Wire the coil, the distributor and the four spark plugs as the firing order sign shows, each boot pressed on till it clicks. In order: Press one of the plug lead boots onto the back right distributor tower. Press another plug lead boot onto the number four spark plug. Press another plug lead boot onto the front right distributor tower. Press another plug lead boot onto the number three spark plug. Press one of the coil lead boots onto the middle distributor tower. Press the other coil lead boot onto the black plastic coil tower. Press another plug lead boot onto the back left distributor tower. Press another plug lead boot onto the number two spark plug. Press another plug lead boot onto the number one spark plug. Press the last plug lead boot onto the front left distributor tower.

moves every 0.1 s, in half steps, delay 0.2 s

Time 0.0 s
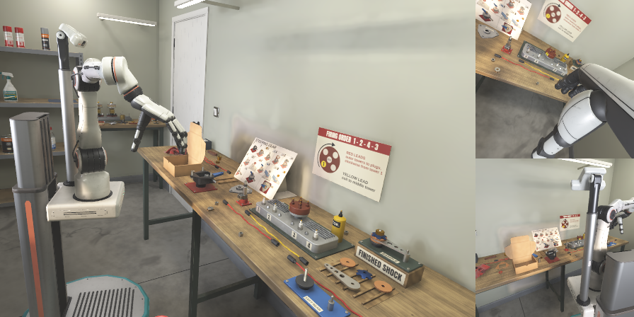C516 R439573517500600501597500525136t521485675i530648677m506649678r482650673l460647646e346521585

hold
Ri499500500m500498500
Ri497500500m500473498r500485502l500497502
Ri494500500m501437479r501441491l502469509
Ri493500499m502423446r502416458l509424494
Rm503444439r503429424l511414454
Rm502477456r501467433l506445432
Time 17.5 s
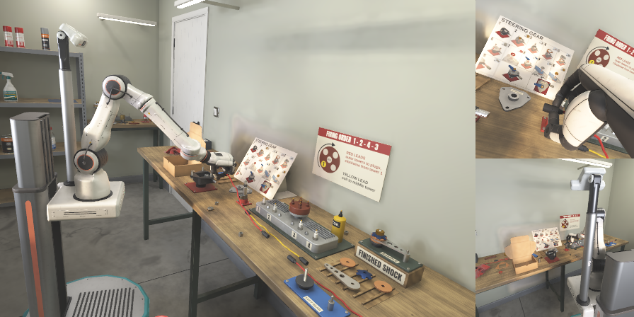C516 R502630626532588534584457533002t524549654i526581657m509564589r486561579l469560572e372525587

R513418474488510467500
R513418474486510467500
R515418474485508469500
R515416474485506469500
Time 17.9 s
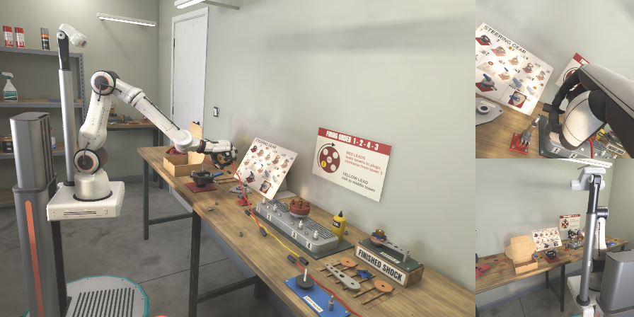C516 R506612620555580524574440530002t525550654i527581656m509564589r486561579l469560572e361523587

R513416474483506472500
R512418477481506472500
R508420481481506472500
R506420485479506472500
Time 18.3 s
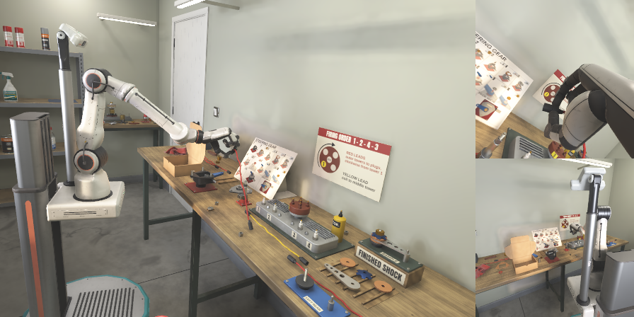C516 R510594614572569511562430536002t525550654i527581656m509564589r486561579l469560572e354522587

R503426492477504474500
R500432498475502475500
R494442505473500477500
R487452511474500479500
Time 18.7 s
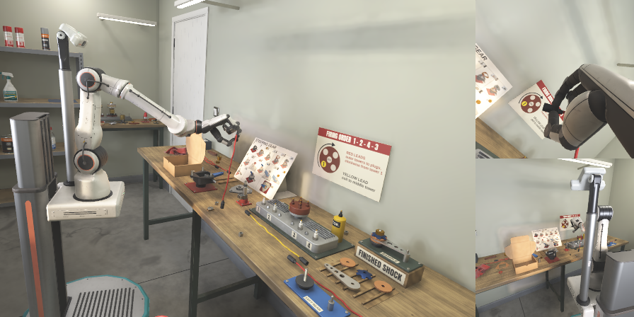C516 R512577611584554498549426546002t525550654i527581656m509564589r486561579l469560572e349521586

R482466518474500481500
R480484522472498481500t502515493i501485491
R482496524472496485500t502511496i501489494m500500499r499501499l500500499
R482506524472496487500t501508497i501492496
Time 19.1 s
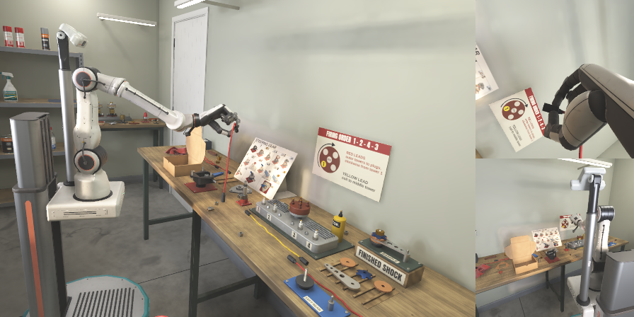C516 R510567613591539488538430561002t525550654i527581656m509564589r486561579l469560572e345521586

R484510522477496490500
R484518520479496492500t500507497i501492496l501500500
R488520515483498494500m500500501
R491522511485498496500l501500501
